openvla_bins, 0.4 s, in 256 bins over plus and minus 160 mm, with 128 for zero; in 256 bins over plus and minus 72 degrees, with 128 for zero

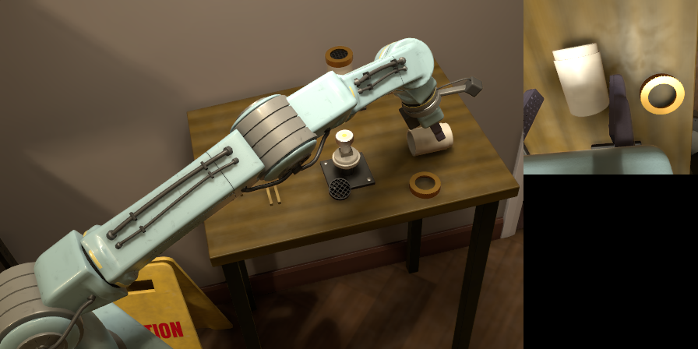R 337 -79 1197, 50 55 67, 20 68 -71, 72. Camera 922, -13 -69 -71

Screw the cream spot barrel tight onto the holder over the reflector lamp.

132 142 152 128 129 130 244
